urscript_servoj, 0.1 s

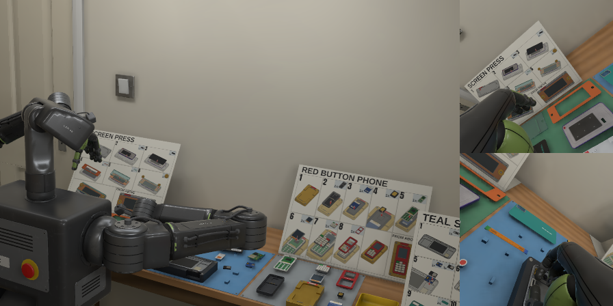R joints 87 37 -93 134 -139 93 -80, 420 -86 23, 12 4 -99, 99 -6 12, 1, tips 18 34 106, 18 57 108, 7 44 66, -10 41 59, -22 40 54. L joints 109 54 -72 108 81 -96 52, 472 235 246, 0 0 -100, -100 0 0, 96, tips 15 12 123, 21 -106 124, 4 -106 125, -13 -107 122, -28 -104 102. Torso joints 275. Base. Camera -855 -837 726, 89 39 -25, 41 -91 6
servoj([1.5218, 0.6541, -1.6310, 2.3355, -2.4243, 1.6247, -1.3915]) # right
rq_move(252) # right
set_thumb([0.018, 0.034, 0.106]) # right
set_index([0.018, 0.057, 0.108]) # right
set_middle([0.007, 0.044, 0.066]) # right
set_ring([-0.010, 0.041, 0.059]) # right
set_little([-0.022, 0.040, 0.054]) # right
servoj([1.8991, 0.9491, -1.2530, 1.8889, 1.4143, -1.6822, 0.9030]) # left
rq_move(0) # left
set_thumb([0.015, 0.012, 0.123]) # left
set_index([0.021, -0.106, 0.124]) # left
set_middle([0.004, -0.106, 0.125]) # left
set_ring([-0.013, -0.107, 0.122]) # left
set_little([-0.028, -0.104, 0.102]) # left
set_torso([0.275])
set_base([0.000, 0.000, 0.0000])

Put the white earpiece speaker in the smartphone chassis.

rq_move(255) # right
set_thumb([0.018, 0.035, 0.106]) # right
set_index([0.018, 0.056, 0.108]) # right
set_middle([0.007, 0.044, 0.067]) # right
set_ring([-0.010, 0.042, 0.059]) # right
set_little([-0.021, 0.040, 0.054]) # right
